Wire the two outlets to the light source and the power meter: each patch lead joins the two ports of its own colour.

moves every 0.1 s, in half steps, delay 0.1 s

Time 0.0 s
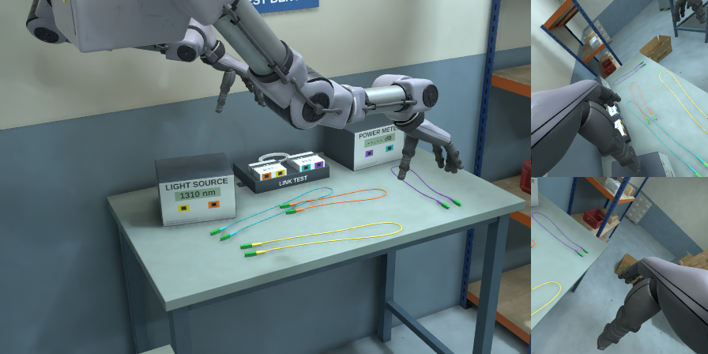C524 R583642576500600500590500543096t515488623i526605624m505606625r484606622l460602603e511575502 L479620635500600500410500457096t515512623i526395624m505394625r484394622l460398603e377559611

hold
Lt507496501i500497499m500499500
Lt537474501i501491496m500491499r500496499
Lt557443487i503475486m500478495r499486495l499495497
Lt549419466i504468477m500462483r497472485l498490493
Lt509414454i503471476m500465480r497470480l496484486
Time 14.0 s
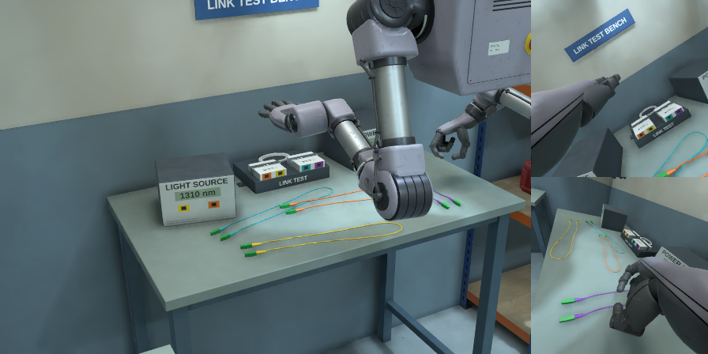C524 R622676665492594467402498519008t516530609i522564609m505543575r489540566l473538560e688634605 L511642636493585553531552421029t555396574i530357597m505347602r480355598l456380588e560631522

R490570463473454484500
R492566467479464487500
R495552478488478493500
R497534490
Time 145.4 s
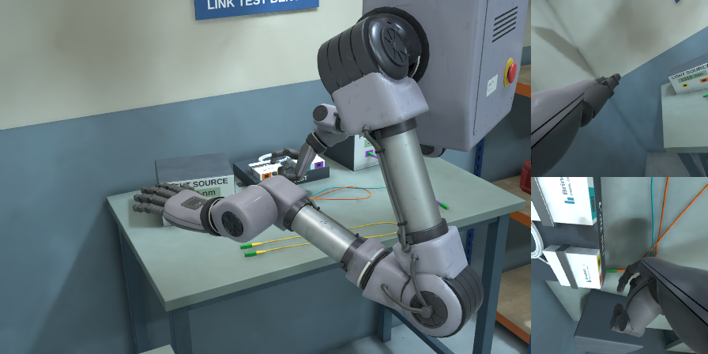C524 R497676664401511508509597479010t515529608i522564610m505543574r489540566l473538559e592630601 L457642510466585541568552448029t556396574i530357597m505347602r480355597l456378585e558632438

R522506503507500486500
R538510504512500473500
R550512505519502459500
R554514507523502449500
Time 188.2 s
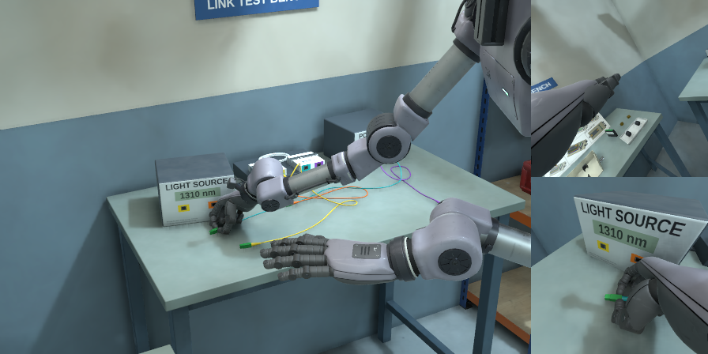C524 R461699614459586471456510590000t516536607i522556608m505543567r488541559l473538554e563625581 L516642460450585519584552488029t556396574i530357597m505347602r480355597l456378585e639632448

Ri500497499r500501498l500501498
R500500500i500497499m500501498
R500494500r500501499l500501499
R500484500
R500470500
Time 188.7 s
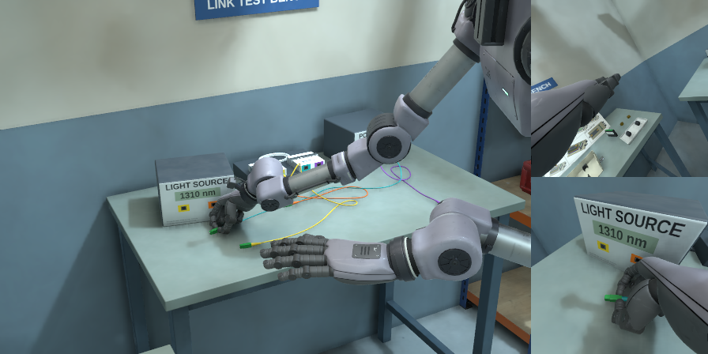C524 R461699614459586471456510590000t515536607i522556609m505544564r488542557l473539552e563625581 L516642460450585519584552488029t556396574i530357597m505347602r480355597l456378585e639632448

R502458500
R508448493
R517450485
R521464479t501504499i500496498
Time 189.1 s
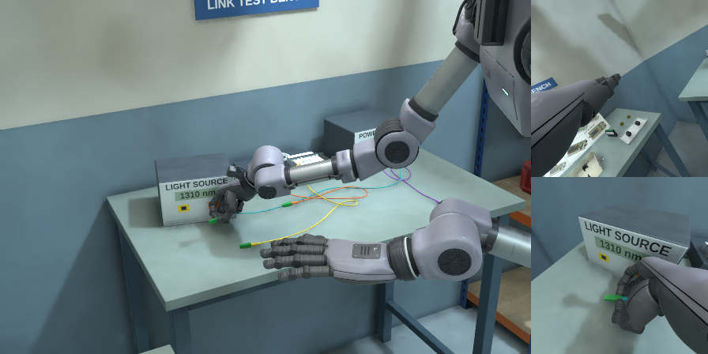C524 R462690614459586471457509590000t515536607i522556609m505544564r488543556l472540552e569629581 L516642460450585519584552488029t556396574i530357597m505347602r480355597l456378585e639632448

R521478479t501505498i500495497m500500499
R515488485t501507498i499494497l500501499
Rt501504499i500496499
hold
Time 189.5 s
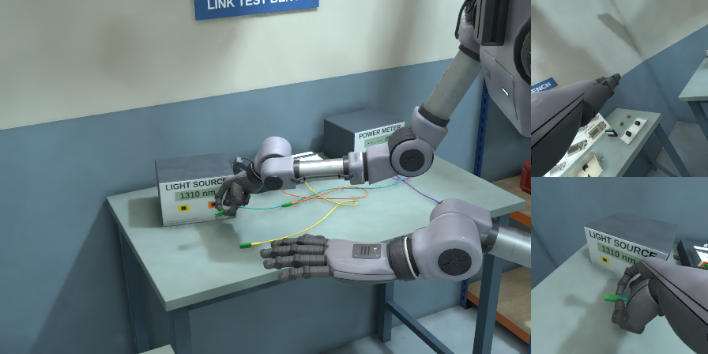C524 R466684610459586471457509590000t515537608i522556609m505544563r488543556l472540551e575632578 L516642460450585519584552488029t556396574i530357597m505347602r480355597l456378585e639632448

Ri500496498
Rl500500501
R512492501
R534480502
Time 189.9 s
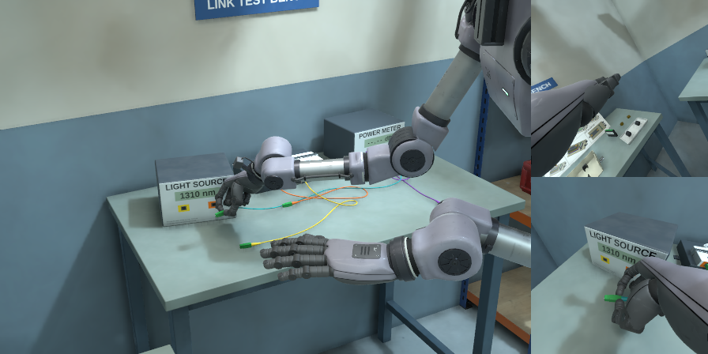C524 R466684609459586471457510590000t515536608i522556609m505544563r488543556l472540551e575632578 L516642460450585519584552488029t556396574i530357597m505347602r480355597l456378585e639632448

R564466506
R592450510
R609440515494502502500t501505497i500496497
R617438521486506501500t501506497i500495497l500500499
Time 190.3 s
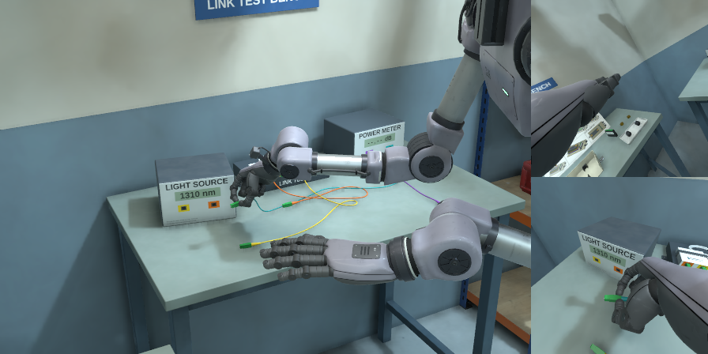C524 R479677611459586471457509590000t515536608i522556609m505544563r488543556l472541552e589637580 L516642460450585519584552488029t556396574i530357597m505347602r480355597l456378585e639632448

R613446525474514502500t501507497i499494497
R602456528458524505500t501508497i499493496
R588468530447528507500t501509496i499492495
R572478529449528507500i499491495
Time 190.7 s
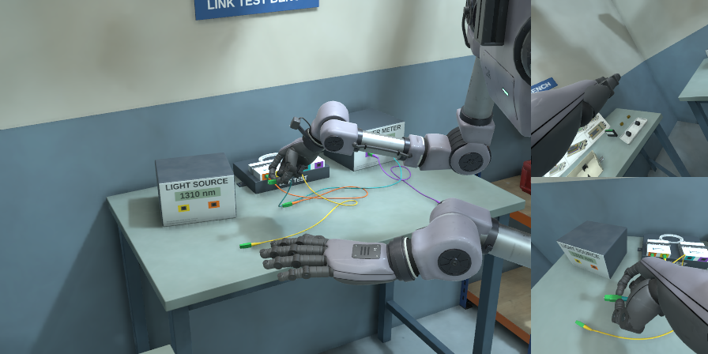C524 R503665615452578460466526591000t515537608i522556609m505544563r488543556l472540551e614637596 L516642460450585519584552488029t556396574i530357597m505347602r480355597l456378585e639632447

R562484530452530505500t502510496i499490495
R554490531454528505500
R548496535456528505500
R544500537458530505500
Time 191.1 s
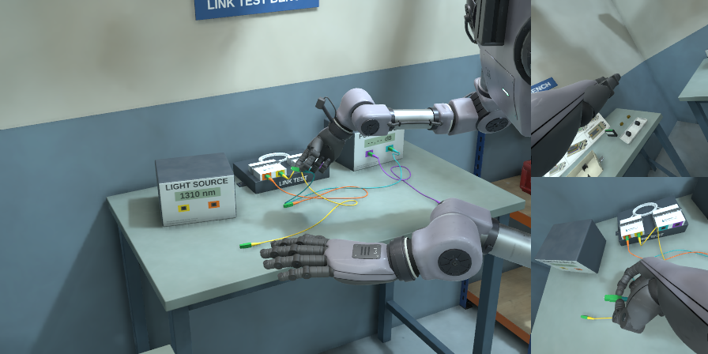C524 R516661621439559447483556581000t515537608i522556610m505544563r488543556l472540551e633620623 L516642460450585519584552488029t556396574i530357597m505347602r480355597l456378585e639632447

R540506539458532505500t502508496i499492495m500501500r500501499
R535514542456534505500t502505497i500495497
R529522550454536505500t502504497i500496497
R523528556451540507500r500499501
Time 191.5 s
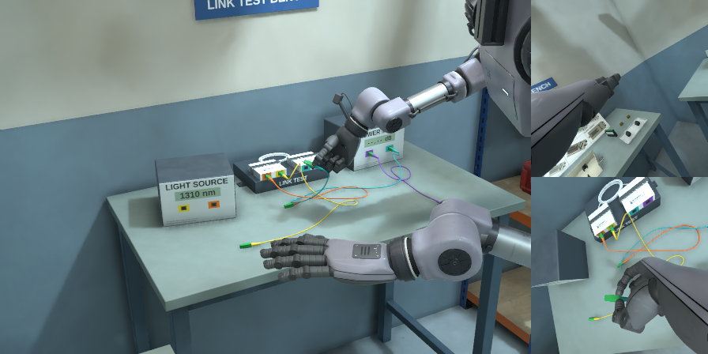C524 R525661629424539448498579562000t515537609i522556610m505545563r488543556l472540551e639596640 L516642460450585519584552488029t556396574i530357597m505347602r480355597l456378585e639632447

R517532555451540507500t501505498
R513536555452542505500t501506497i500494497
R511536555456540503500t501507497i499493497
R507534551460534504500t501508496i499492496r500501499
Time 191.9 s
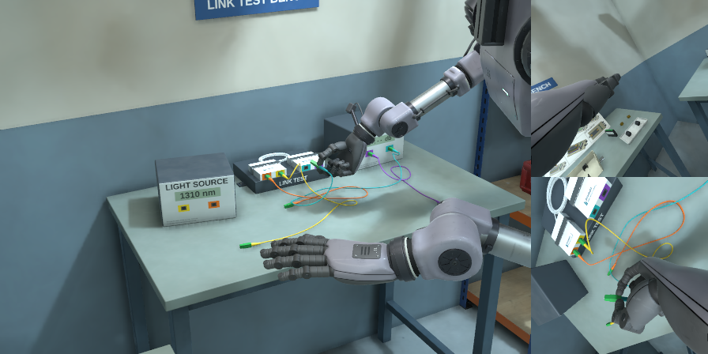C524 R528667642409518464508596528000t515537608i522556609m505545563r488542556l472540551e640592643 L516642460450585519584552488029t556396574i530357597m505347602r480355597l456378585e639632448

R505530546466530502500t501509496i499492495
R506526540472526500500t502510495i499491494
R506526536476522501500
R504524534478520501500t502508496i499492495
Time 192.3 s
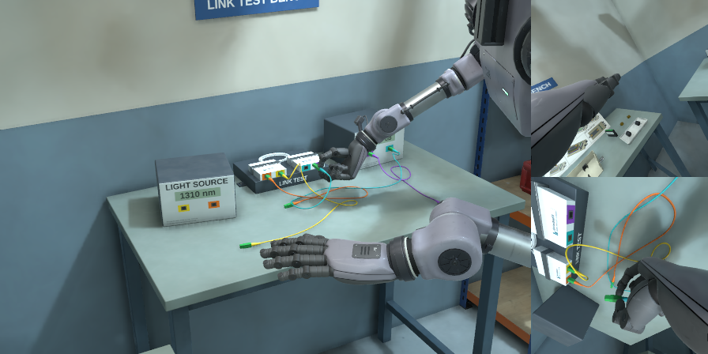C524 R529673653402508482508600500000t515537608i522555609m505545563r488543556l472540551e637594643 L516642460450585519584552488029t556396574i530357597m505347602r480355597l456378585e639632448

R502524538478518501500t502507497i500493496
R501528544476520501500t502504498i500496498
R499528548476520501500t502505498
R499530550480518499500t501505498
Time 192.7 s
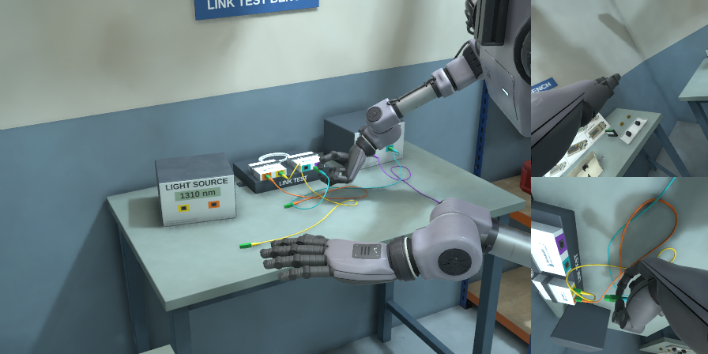C524 R529679662400505496505598482000t515537608i522555609m505545563r488543556l472540551e633597643 L516642460450585519584552488029t556396574i530357597m505347602r480355597l456378585e639632448

R495526544488510499500
R494518530494504500500
R495510518
Rr500499501
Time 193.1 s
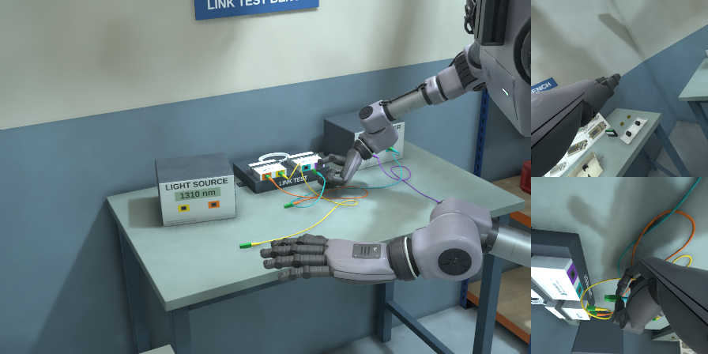C524 R528684671400505504503596471000t515537608i522556609m505545563r488543556l472540551e627603640 L516642460450585519584552488029t556396574i530357597m505347602r480355597l456378585e639632448

R502502502
Rm500499501l500500501
R500500500
hold
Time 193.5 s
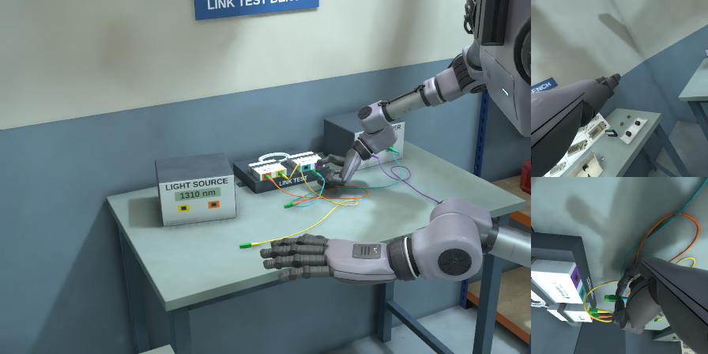C524 R528685672400505505503596471000t515537608i522556609m505545563r488542556l472540551e626604639 L516642460450585519584552488029t556396574i530357597m505347602r480355597l456378585e639632448

R498500502
R493504512500500498500
R489508521
R486508529502502498500
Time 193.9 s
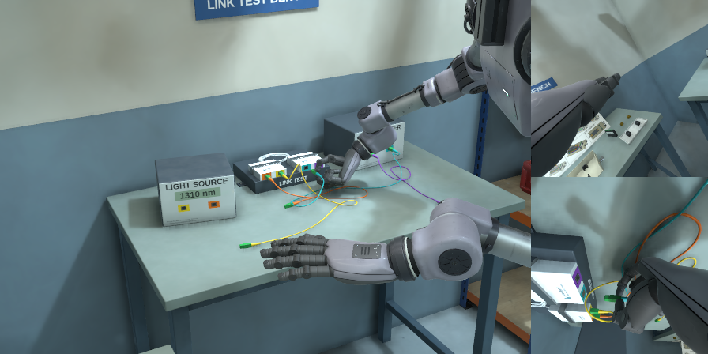C524 R527685674400506505504596471000t515537608i522556609m505544564r488542556l472541552e624606639 L516642460450585519584552488029t556396574i530357597m505347602r480355597l456378585e639632448

R486506529502502496500
R491502523
R493502516
hold
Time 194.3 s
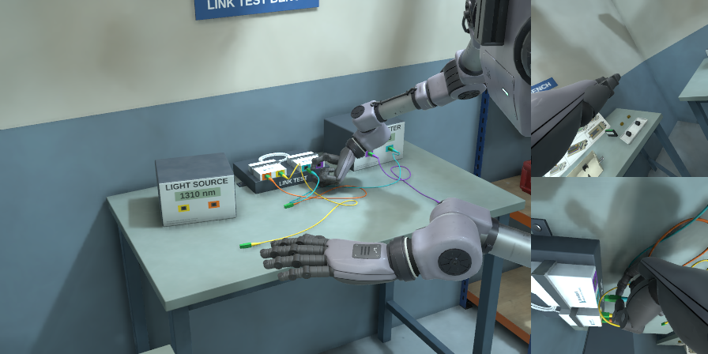C524 R525686679400507505506596472000t515537608i522556609m505544564r488542556l472541552e619608638 L516642460450585519584552488029t556396574i530357597m505347602r480355597l456378585e639632448

hold
R500500500
hold
hold
R498500504498502502500
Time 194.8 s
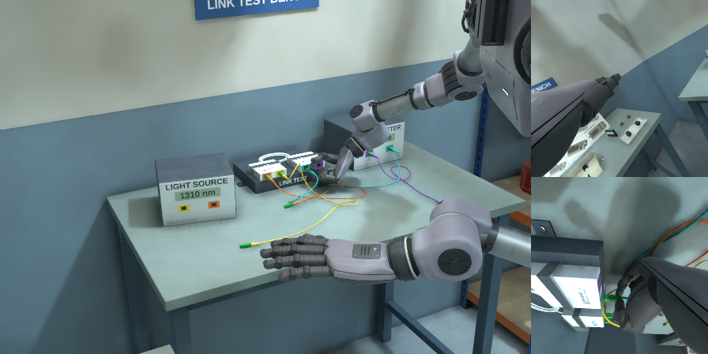C524 R525687680400508505506596472000t515537608i522556609m505544564r488542556l472541552e618608638 L516642460450585519584552488029t556396574i530357597m505347602r480355597l456378585e639632448

R496500508498504502500
R495500510
R496500508
hold
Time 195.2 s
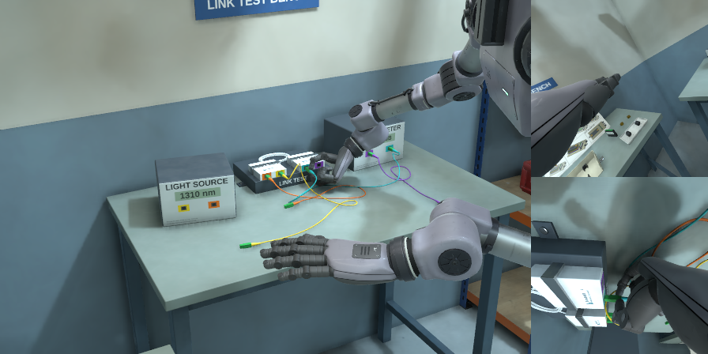C524 R524687681401507507505596471000t515537608i522556609m505544564r488542556l472541552e617608637 L516642460450585519584552488029t556396574i530357597m505347602r480355597l456378585e639632448

R498498504t502506498i500494497m500500499
Rt502507497i500493496l500500499
Rt502508497i499492496m500501499r500501499
Rt502509496i499492495
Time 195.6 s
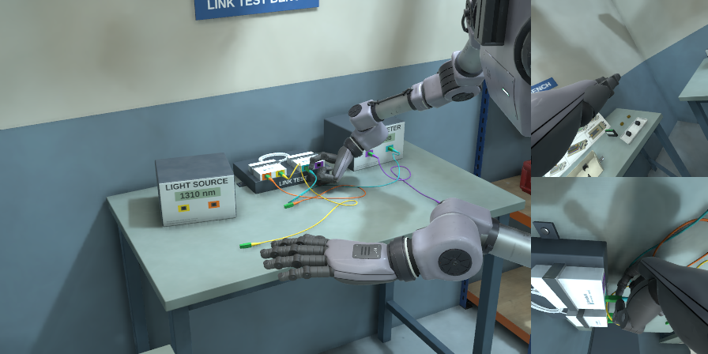C524 R524687682401507507505595471000t515537608i522555609m505544563r488542556l472540551e617608637 L516642460450585519584552488029t556396574i530357597m505347602r480355597l456378585e639632448

Rt502508497i499493496
Rt502507497i500494496
R498498504500504502500t502506498i500495497
R498498504500506502500t502505498
R498498504500506500500i500496498
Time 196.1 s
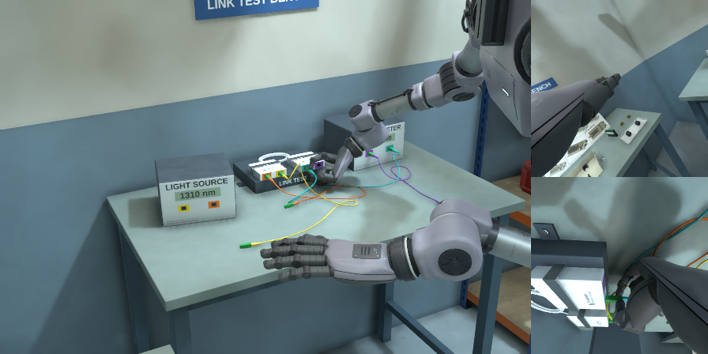C524 R524687682401507509504595470000t514537608i522555609m505545563r488543556l472540551e617608637 L516642460450585519584552488029t556396574i530357597m505347602r480355597l456378585e639632448

R498498504502506500500t502504498m500499501r500499501l500500501
R498498502502506500500l500499501
R498498502500506500500m500499502r500499502
Rl500499501
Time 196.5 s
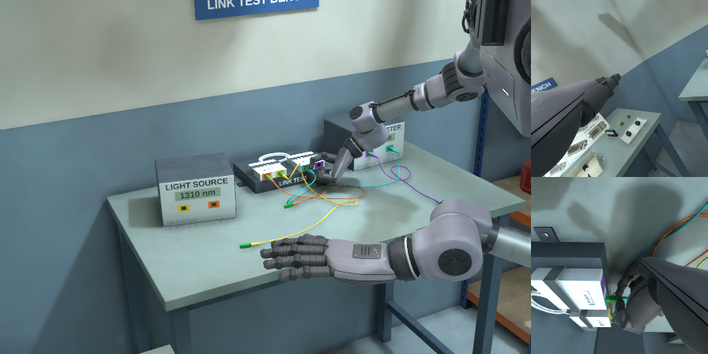C524 R524686682401507513503596471000t514537608i522556610m505544564r488542556l472540552e619608637 L516642460450585519584552488029t556396574i530357597m505347602r480355597l456378585e639632448

hold
Rm500500501
hold
Rt502506498i500494497m500500501r500500501l500500501
R498496506t503514493i499487492m500500501r500499502
R495494510t505523486i499480484r500500501
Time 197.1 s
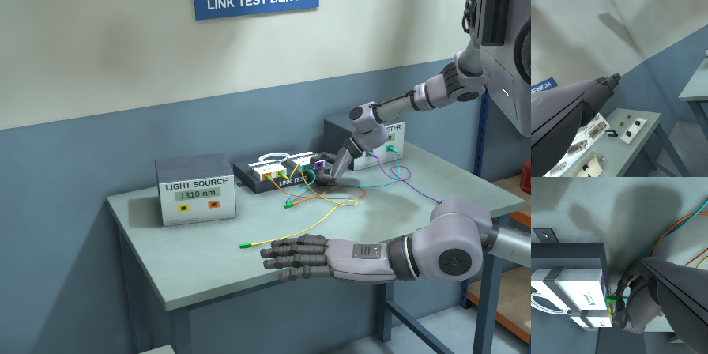C524 R524686682401507514503595470000t514537608i522556610m505544566r488542558l472539553e619608637 L516642460450585519584552488029t556396574i530357597m505347602r480355597l456378585e639632448

R493492516t506526483i498476481m500500499r500500499l500500499
R491490517m500501498r500501498l500501498
R489490521r500501498
R486490525m500501498r500501498
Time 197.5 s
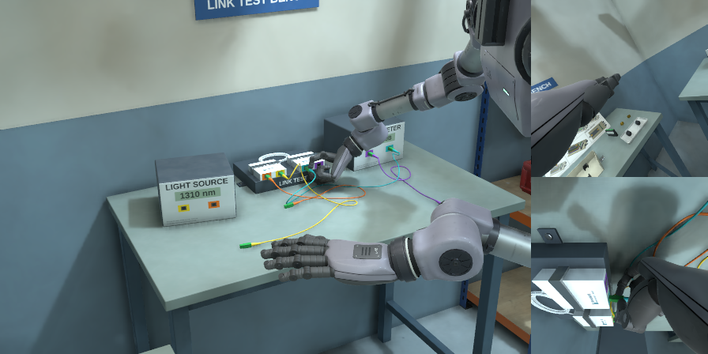C524 R524686683401507514503595470000t512539607i522556610m505545565r488542557l472540552e618608638 L516642459450585519584552488029t556396574i530357597m505347602r480355597l456378585e639632448

R484490525i498475480
R484490525
R487488521
R489488517
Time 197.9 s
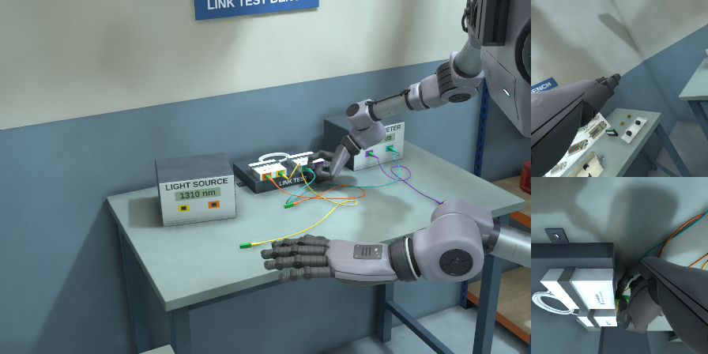C524 R522686686401508515503595470000t510540607i522556610m505545563r488543556l472540551e615609637 L516642459450585519584552488029t556396574i530357597m505347602r480355597l456378585e639632448

hold
hold
R496494508
R500498500500500500500t510524484
R500498498t508517489i498481485m500499502r500499502l500499501
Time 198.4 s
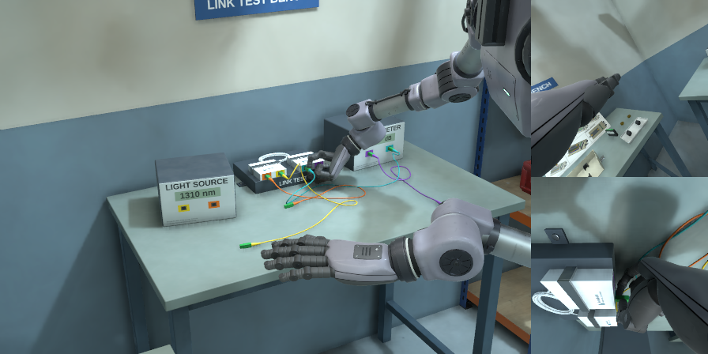C524 R523686686401507514503595470000t510540607i522556610m505545563r488543556l472540551e615609637 L516642459450585519584552488029t556396574i530357597m505347602r480355597l456378585e639632448

Rt506503497i500494494m500498507r500499505l501498505
R500496500t504493501i500504499m500500508r500496507l500499506
Rt504491501i501506499m500500506r500498507l500499505
Rt503491501i500506500m500500505r500499506l500499504
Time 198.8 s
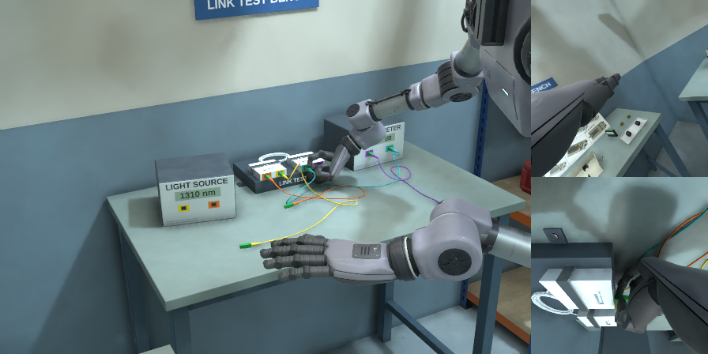C524 R522686685401508514503595469000t513538607i522557609m505544569r489541561l473538556e616609637 L516642460450585519584552488029t556396574i530357597m505347602r480355597l456378585e639632448

R500500496t501496501
R501502480i500501500
R504502468t500501500i500499500
R504502474
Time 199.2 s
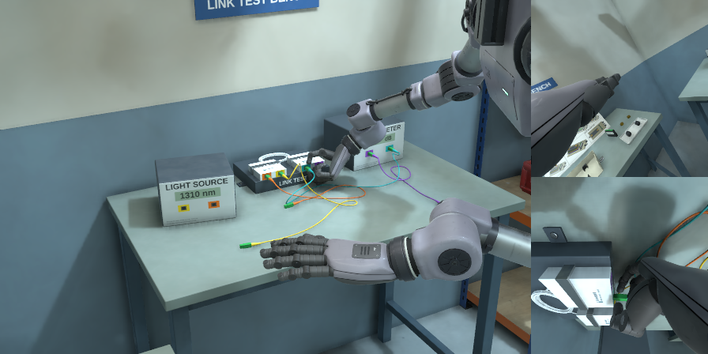C524 R523685684401508514503595469008t516530609i522563609m505544574r489540566l473537560e617608637 L516642460450585519584552488029t556396574i530357597m505347602r480355597l456378585e639632448

Rt500503500
Rt500505500i500496500
R500502500
Rt500503500i500496500
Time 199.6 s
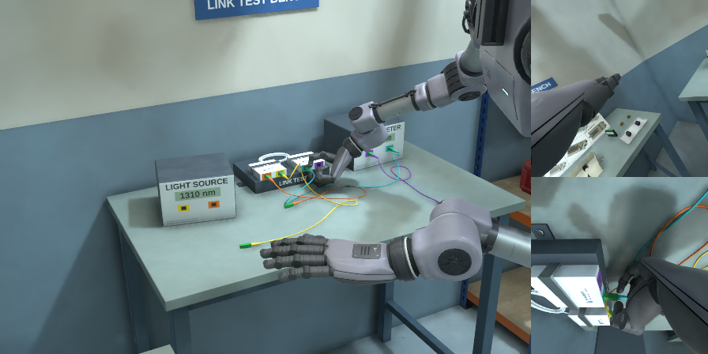C524 R523686681401508514503595469004t516533608i522561609m505544574r489540566l473537560e620608637 L516642460450585519584552488029t556396574i530357597m505347602r480355597l456378585e639632448

R500502500t500502500i500496500
Rt500503500i500496500
Rt500498500i500495500
Rt501503498i500497498r500500499
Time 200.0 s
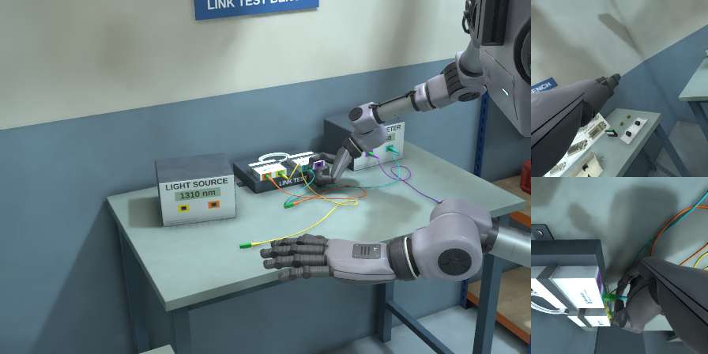C524 R523686681401508514503595469000t515536609i522556610m505544574r489540566l473537560e620609637 L516642460450585519584552488029t556396574i530357597m505347602r480355597l456378585e639632448

Rt502512493i499489492m500500497r500500497l500500498
Rt504522487i499483486
Rt504524485i498481484m500500497r500500497l500500497
R500500502t504525485i498479484m500500497r500500497
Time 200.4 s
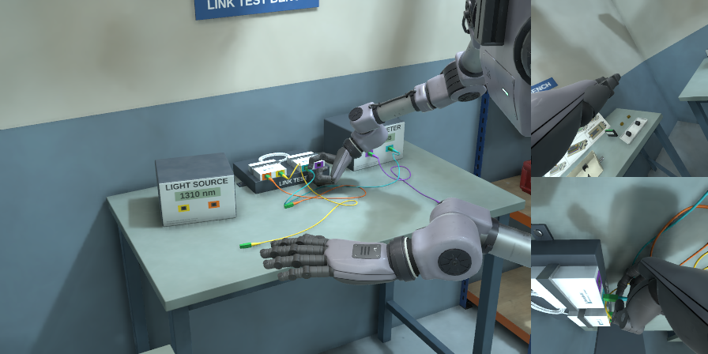C524 R523686681401508514503595469000t515536608i522554609m505544572r489540564l473537558e620609637 L516642460450585519584552488029t556396574i530357597m505347602r480355597l456378585e639632448

R498500504t504523486i499480485m500500497r500500497l500500498
R496496508t504519490i499484489m500500497r500500497l500500498
R493492514t505520487i499481486m500500497r500500497l500500498
R493490520t506523485i498479484m500500497l500500498
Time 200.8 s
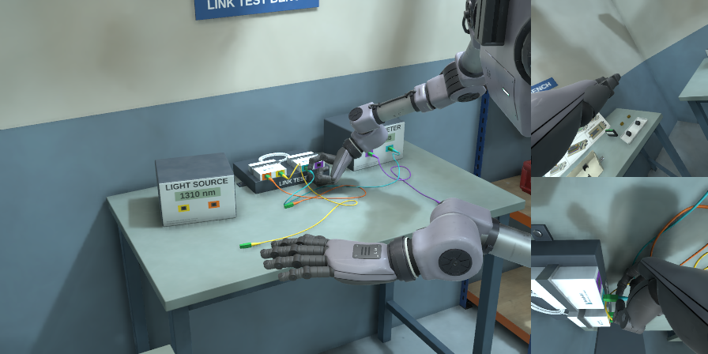C524 R523686681401508514503595469000t514537608i522555610m505544568r489540560l473537555e619609637 L516642460450585519584552488029t556396574i530357597m505347602r480355597l456378585e639632448

R490488525t507525483i498477481m500500497r500501498l500501498
R488488527i498476480m500500497r500501498l500501498
R486490527m500501498l500501498
R486488531m500501498r500501499
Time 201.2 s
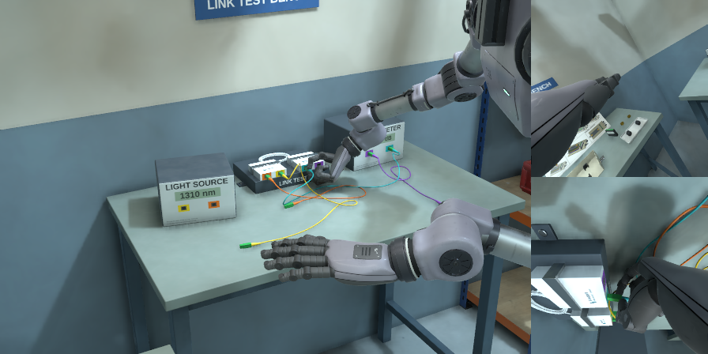C524 R522686682401508514503595468000t511540607i522555610m505544564r488541557l473538553e617608637 L516642459450585519584552488029t556396574i530357597m505347602r480355597l456378585e639632448

R486486531t509522486l500501499
hold
Rt510520489i498475480r500501499l500501499
R490484525
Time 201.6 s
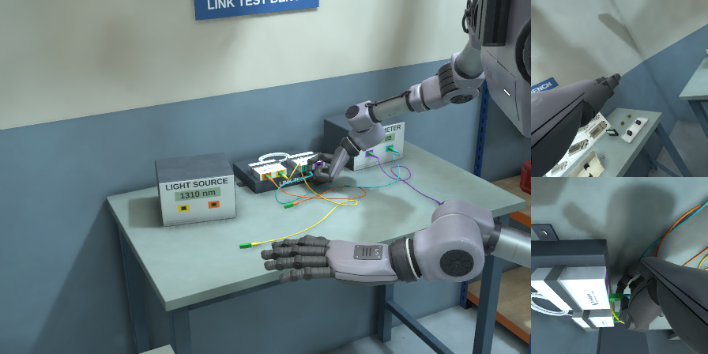C524 R522687683401509514503594467000t509544604i522556610m505545562r488542557l472539551e615609637 L516642459450585519584552488029t556396574i530357597m505347602r480355597l456378585e639632448

hold
hold
R490482527
R490480529
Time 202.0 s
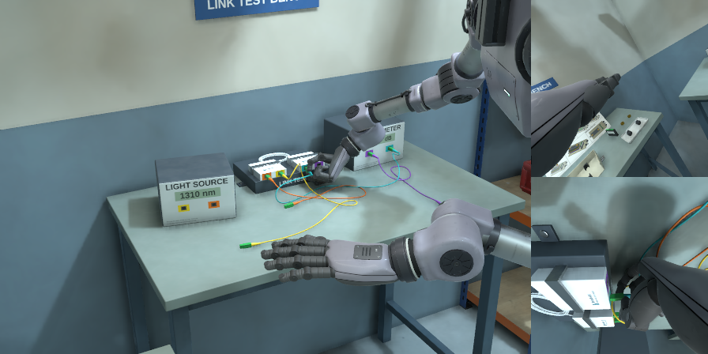C524 R522687683401508514503594467000t508544604i522556610m505545562r488543556l472540551e615609637 L516642459450585519584552488029t556396574i530357597m505347602r480355597l456378585e639632448

R488478529
R488480531
hold
hold
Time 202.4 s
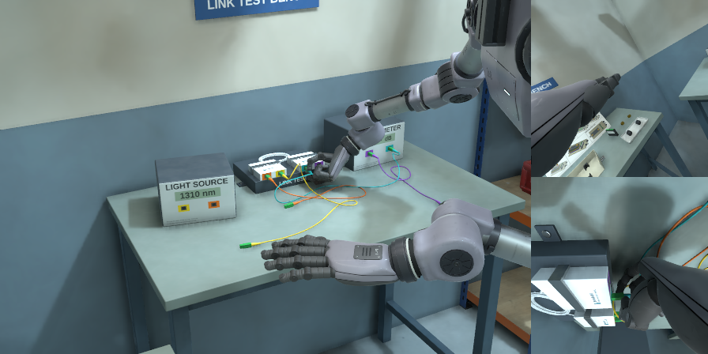C524 R522686684401509514504594467000t508545604i522557611m505545562r488543556l472540551e615609637 L516642459450585519584552488029t556396574i530357597m505347602r480355597l456378585e639632448

hold
hold
R488480529i498473478
R486478529
R486478531
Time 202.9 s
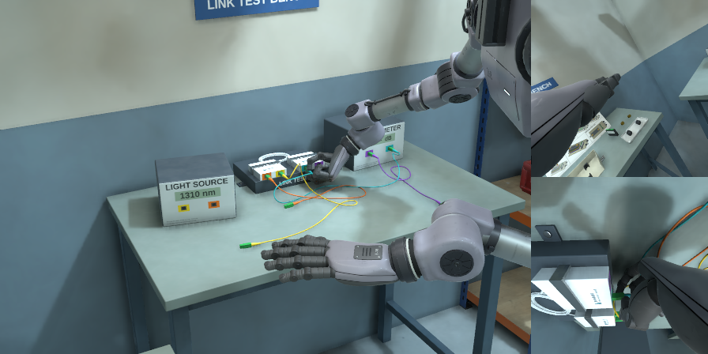C524 R522686684401509514504594467000t508545604i522557611m505545562r488543556l472540551e615609637 L516642459450585519584552488029t556396574i530357597m505347602r480355597l456378585e639632448

R486478533
hold
hold
R493488516504500502500
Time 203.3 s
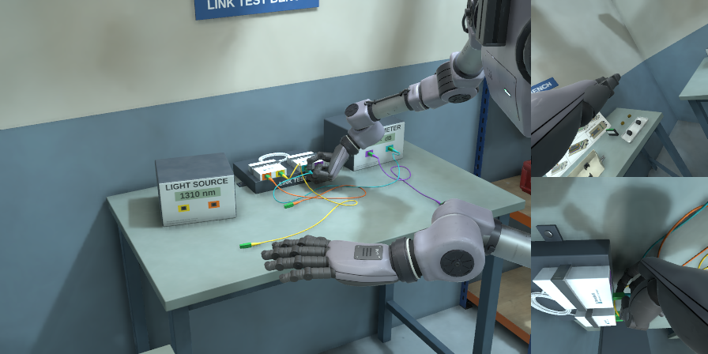C524 R522686684401509514504594467000t508546604i522557611m505545562r488543556l472540551e614609637 L517642459450585519584552488029t556396574i530357597m505347602r480355597l456378585e639632448

R500496502500500500500
R500498498
R500498498
R500498498
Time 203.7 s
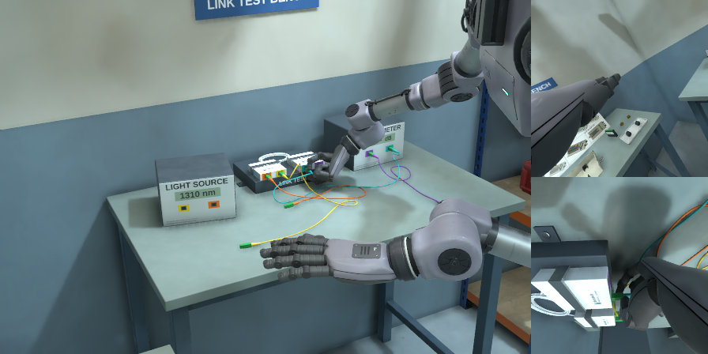C524 R522686684401509515504594466000t509545605i522557611m505545562r488543556l472540551e616609637 L516642460450585519584552488029t556396574i530357597m505347602r480355597l456378585e639632448

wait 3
R502498498
hold
hold
R500498498t510519487i498473478
R500496500t508512492i498479484m500499503r500499502l500500502
Rt506498500i499493494m500498507r500498506l501498505
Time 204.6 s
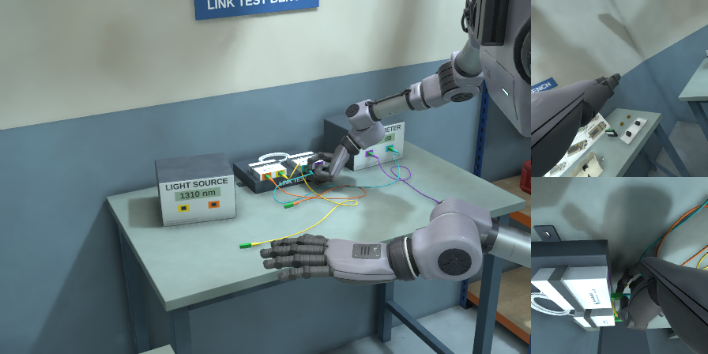C524 R522686684401509514504594466000t510545605i522557611m505545562r488543556l472540551e616609637 L516642460450585519584552488029t556396574i530357597m505347602r480355597l456378585e639632448

Rt505488503i501504498m500500508r500499506l501497506
R502498500t505488503i500506499m500501507r500499506l501498506
R504500500t504489502m500500506r500499505l500500504
Rt501496501i500503500
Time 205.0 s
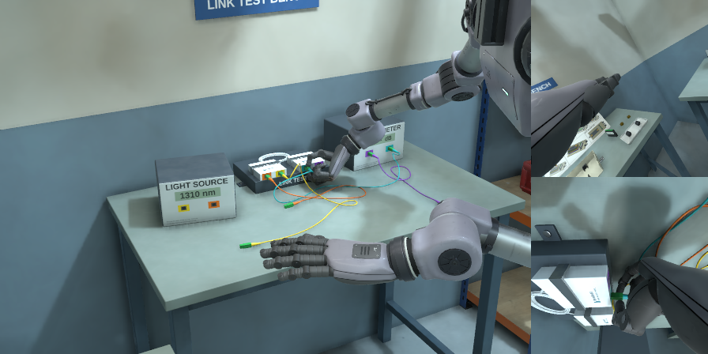C524 R522685684401509514504594467004t515533608i522561609m505544572r489541563l473537558e617608637 L516642460450585519584552488029t556396574i530357597m505347602r480355597l456378585e639632448

Ri500501500
Ri500499500
Rt500501500i500499500
Rt500503500i500499500
R500502500t500505500i500496500
Ri500495500
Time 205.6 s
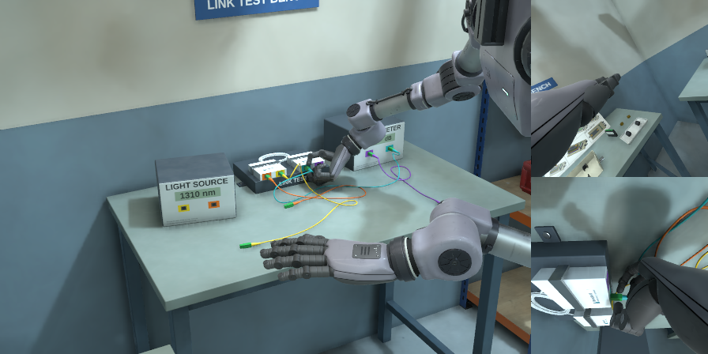C524 R523686683401509514504594467006t516531609i522562609m505543575r489540566l473538559e617608638 L516642460450585519584552488029t556396574i530357597m505347602r480355597l456378585e639632448

R500502500t500503500i500495500
R500502500t500503500i500495500
Ri500495500
Rt501503497i500496497m500500499
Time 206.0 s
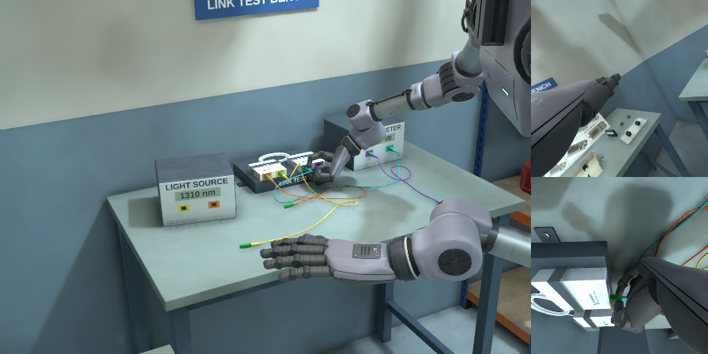C524 R523686683401509514504594467000t516536609i522556610m505543575r489540566l473538559e617609637 L516642460450585519584552488029t556396574i530357597m505347602r480355597l456378585e639632448

Rt502513491i499487490m500500497r500500498l500500498
Rt504522485i499480483r500500497
Rt504524484i498478482m500500497r500500497l500500497
R500500502t504525484i498477482m500500497r500500497
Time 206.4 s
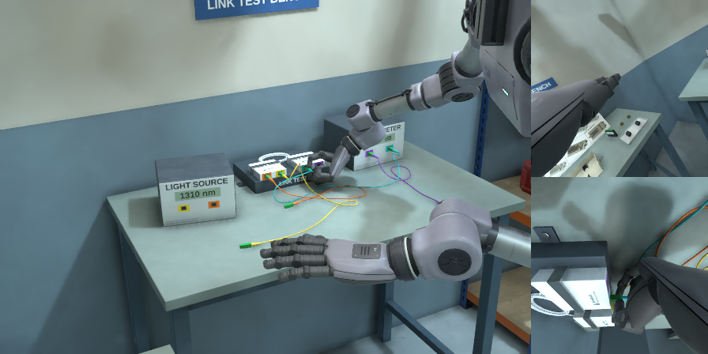C524 R522686683401509514504594467000t515536608i522555609m505543572r489540564l473538557e616609637 L516642460450585519584552488029t556396574i530357597m505347602r480355597l456378585e639632448

R498498504i498476481m500500497r500500497l500500498
R498496506t505525484m500500497r500500497l500500498
R495494510m500500497r500500497l500500498
R493492514
